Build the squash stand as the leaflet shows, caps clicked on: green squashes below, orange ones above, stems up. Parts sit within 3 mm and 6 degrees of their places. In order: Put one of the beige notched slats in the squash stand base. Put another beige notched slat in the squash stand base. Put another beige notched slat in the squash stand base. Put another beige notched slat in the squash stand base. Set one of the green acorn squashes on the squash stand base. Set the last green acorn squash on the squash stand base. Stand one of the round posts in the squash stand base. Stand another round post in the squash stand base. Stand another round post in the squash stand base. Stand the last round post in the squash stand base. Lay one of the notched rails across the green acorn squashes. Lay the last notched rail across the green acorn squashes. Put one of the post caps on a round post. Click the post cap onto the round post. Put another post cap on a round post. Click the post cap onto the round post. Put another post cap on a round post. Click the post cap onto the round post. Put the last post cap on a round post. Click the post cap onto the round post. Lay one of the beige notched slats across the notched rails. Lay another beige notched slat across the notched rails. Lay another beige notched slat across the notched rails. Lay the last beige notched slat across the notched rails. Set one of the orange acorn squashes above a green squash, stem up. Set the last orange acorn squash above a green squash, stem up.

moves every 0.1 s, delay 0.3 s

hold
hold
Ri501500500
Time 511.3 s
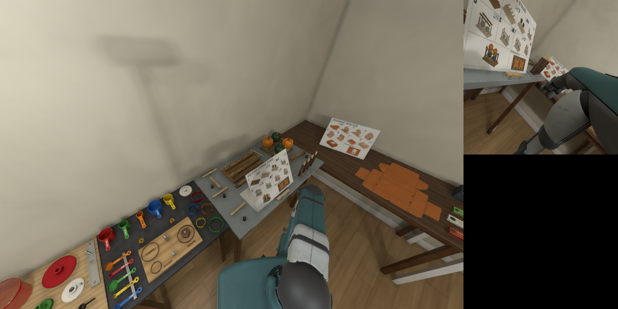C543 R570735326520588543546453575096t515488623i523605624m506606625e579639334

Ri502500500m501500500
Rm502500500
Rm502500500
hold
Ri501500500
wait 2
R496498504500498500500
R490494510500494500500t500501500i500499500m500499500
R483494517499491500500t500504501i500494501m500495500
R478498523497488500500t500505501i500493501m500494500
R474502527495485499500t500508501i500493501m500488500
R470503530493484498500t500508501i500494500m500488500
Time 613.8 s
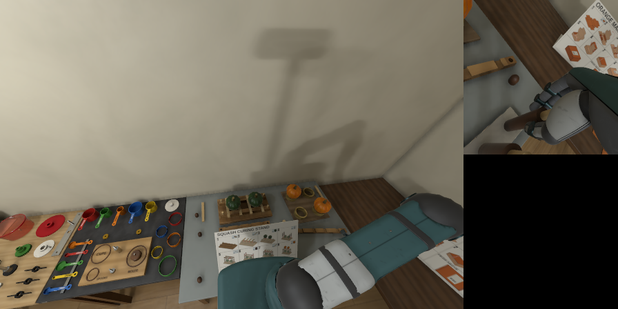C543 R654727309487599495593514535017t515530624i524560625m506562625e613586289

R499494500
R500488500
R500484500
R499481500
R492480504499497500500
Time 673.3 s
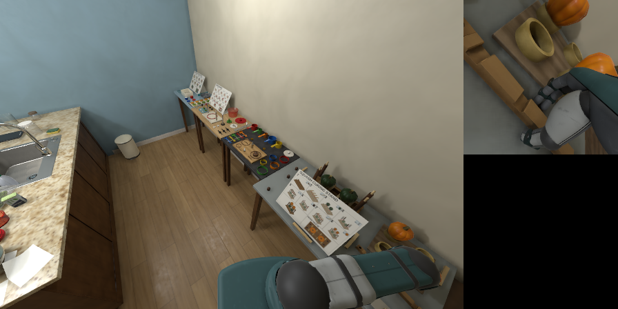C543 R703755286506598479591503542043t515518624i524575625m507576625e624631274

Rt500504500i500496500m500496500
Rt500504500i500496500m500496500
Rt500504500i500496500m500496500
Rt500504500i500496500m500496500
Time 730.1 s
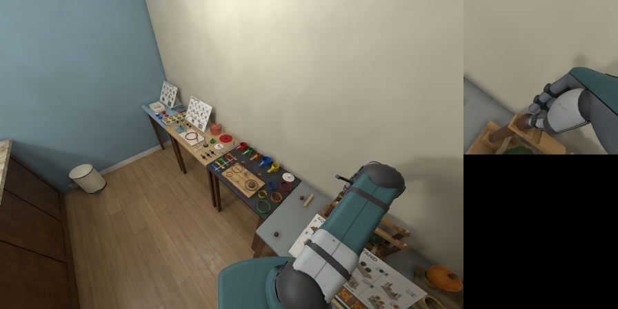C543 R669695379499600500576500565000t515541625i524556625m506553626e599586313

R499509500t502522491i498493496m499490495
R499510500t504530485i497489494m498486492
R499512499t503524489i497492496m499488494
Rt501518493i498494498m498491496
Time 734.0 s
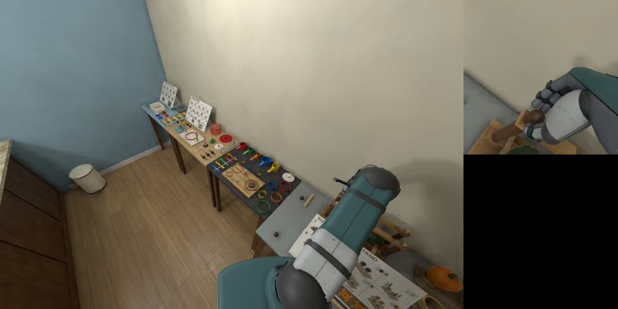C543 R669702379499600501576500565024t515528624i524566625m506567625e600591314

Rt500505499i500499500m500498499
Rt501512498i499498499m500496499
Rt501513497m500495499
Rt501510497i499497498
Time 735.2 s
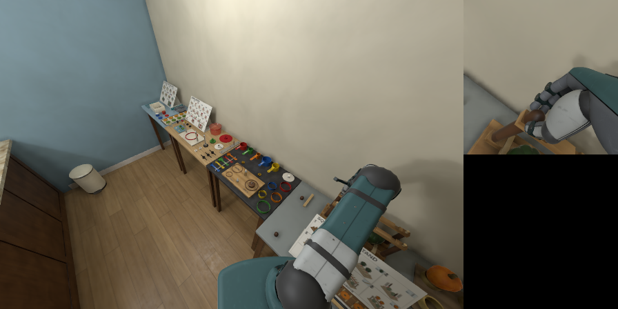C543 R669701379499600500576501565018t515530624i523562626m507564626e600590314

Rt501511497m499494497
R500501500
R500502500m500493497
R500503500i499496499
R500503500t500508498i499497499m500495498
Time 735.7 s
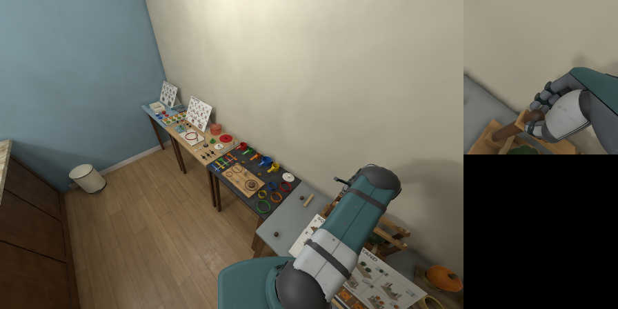C543 R669700379499600500576501565018t515530625i524561625m506564625e600590314

Rt500503500i500499500m499498500
Rt500499500i500501500m499501500
Rt500497500i500503500m500503500
Rt500495500i500505500m500505500
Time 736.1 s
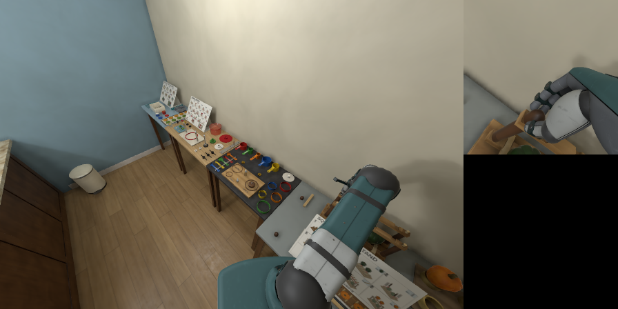C543 R669701379499600501576500565018t515530625i524561625m506564625e600591314

Rt500489500i500513500m500511500
Rt500492500i500510501m500508500
Ri500506500
hold
Rm501500500
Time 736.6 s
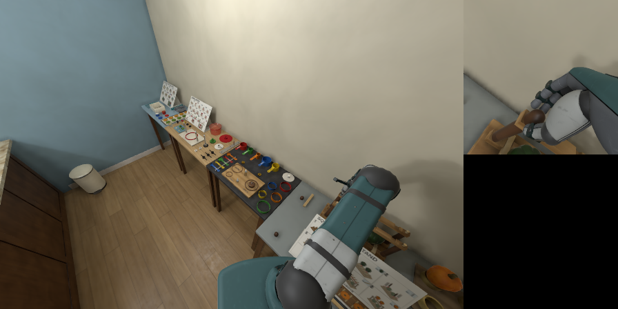C543 R669702379499600500576501565026t515526625i524565625m506568626e600591314

hold
hold
Rt500501500
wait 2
R500494500
R500488500
R500484500
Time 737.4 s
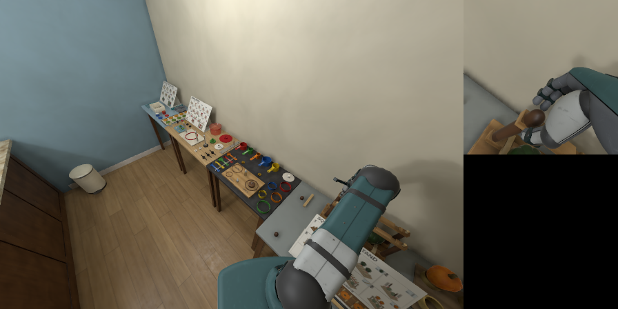C543 R669702379499600500576500565040t515520625i524574625m507575625e600591314

R498483501
R491492505500498500500
R482504511500496500500t500499500i500501500
R474521516500495500500
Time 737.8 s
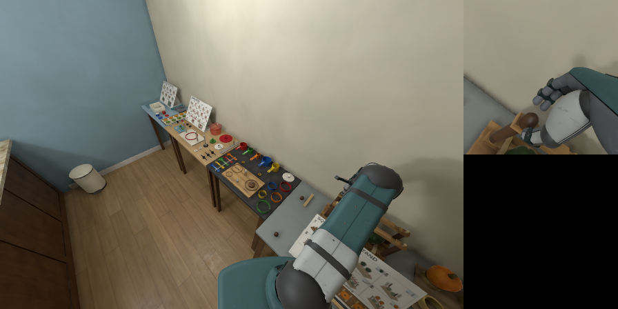C543 R669698379499600501576500565040t515520625i524574625m507575625e599588313

R470532519500494500500t500498500i500502500m500501500
R468539521500493500500
R468541520500494500500m500502500
R469542519500494500500
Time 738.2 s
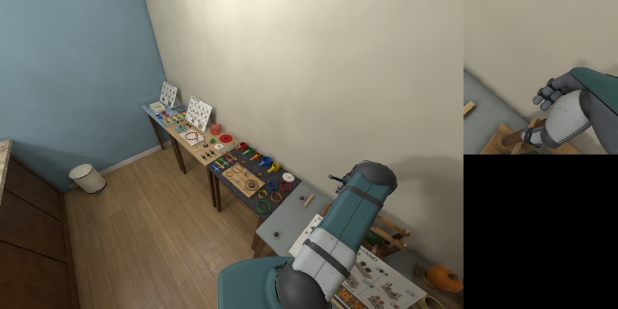C543 R661701385499600500572500569041t515519625i524574625m507575625e597587316

R469542519500494499500
R470542519501494499500
R470543519501494499500
R470543518500494500500
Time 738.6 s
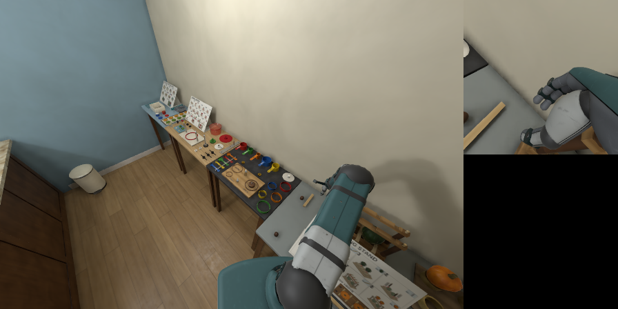C543 R648718393499600500566501575043t515518625i524576625m507576626e594598323

R472542517500494500500
R478534513500496500500
R485525509501497500500
R492513504
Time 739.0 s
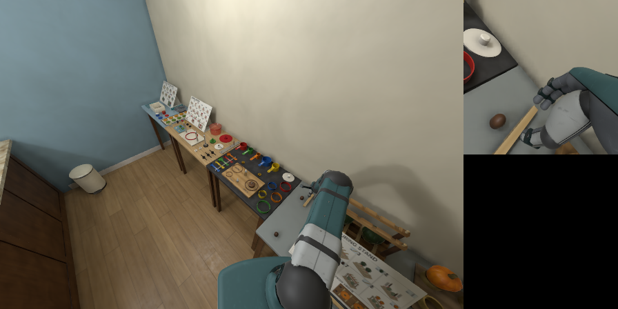C543 R636736400500600500559500581043t515518625i524576625m507577626e590613330

hold
hold
hold
R501508501
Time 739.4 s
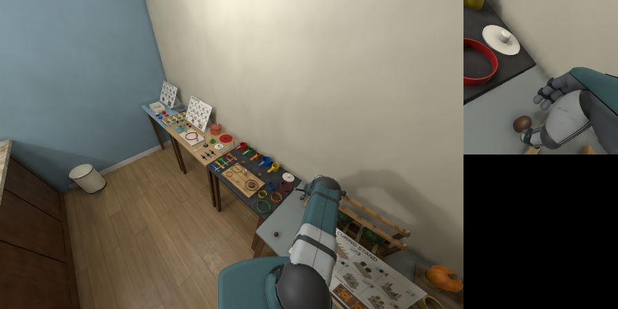C543 R631745404500600500556500583043t515518625i524576625m507577625e587624332

R501517501
R500521500
R500518500
R500512500
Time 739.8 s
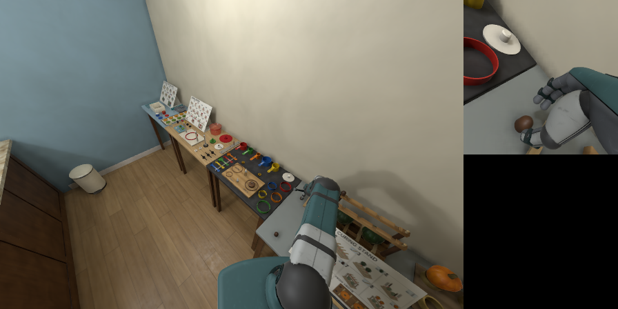C543 R631748404500600500556500583043t515518625i524576625m507577625e587625332

hold
hold
Rt500506500i500495500m500495500
hold
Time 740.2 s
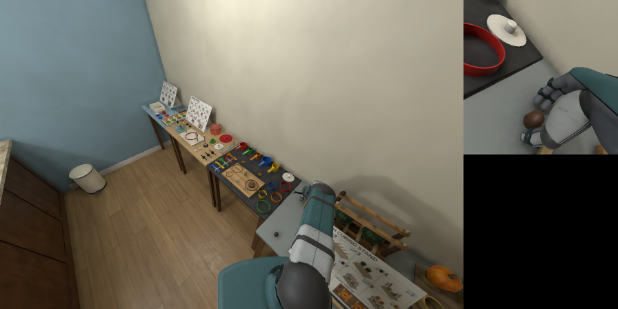C543 R631754404500600500556500583043t515518625i524576625m507577626e587633331

Rt500506500i500495500m500495500
Rt500505500i500495500m500494500
Rt500505500i500496500m500495500
Rt500505500i500495500m500494500
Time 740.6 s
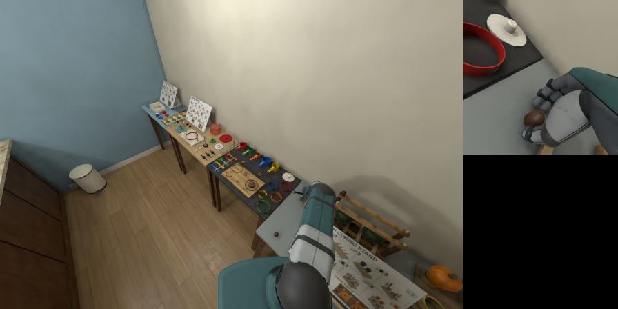C543 R631754404500600500556500583034t515523625i524571625m507572626e587633331

Rt500505500i500495500m500494500
Rt500505500i500495500m500494500
Rt500500499i500495500m500499499
Ri500495500
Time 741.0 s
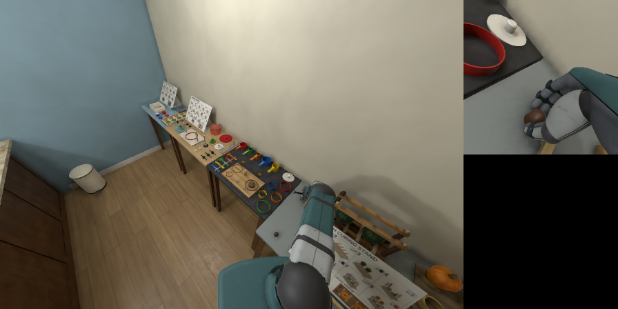C543 R631754404500600500556500583023t516528625i524566625m507566626e587633331

Ri500495500
Rt500507499i499500500m500497500
Rt501513498i499498499m499494499
Rt501515497i499497498m499494498
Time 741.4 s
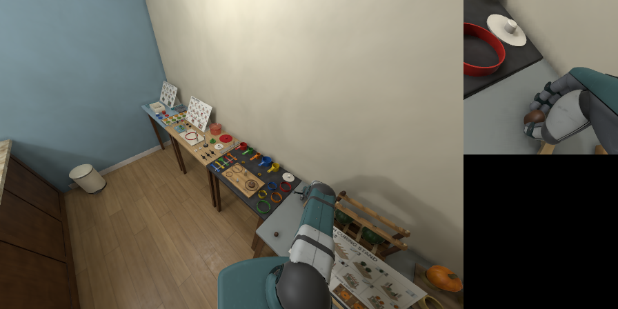C543 R631754404500600500556500583020t515528624i524561626m507565625e587633331

Rt501513497i499495498m499493497
Rm500492497
hold
Rt500512496
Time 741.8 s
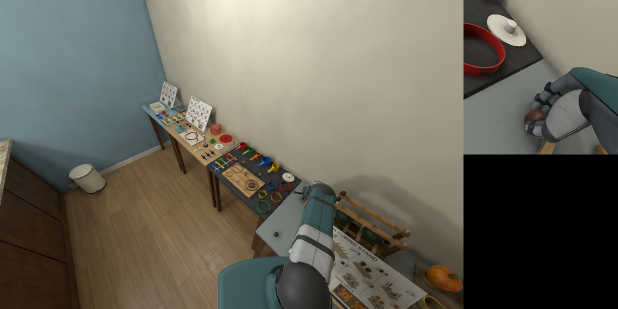C543 R631754404500600500556500583017t516531625i524561625m506564626e587633331

Rt500513496
R500499500m500492497
R500494500i499495498m500491497
R500487499t500513496
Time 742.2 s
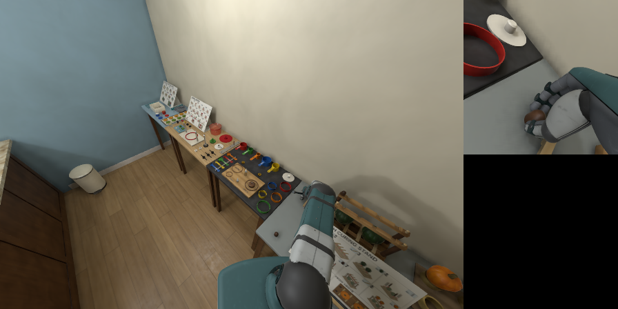C543 R631754404500600500556500583017t516531624i524560625m506564625e587633331

R502476496500500500500t500514496
R505467491500501500500
R509458485500503500500t500515495m499490496
R512454480500504500500t500516495i499494499
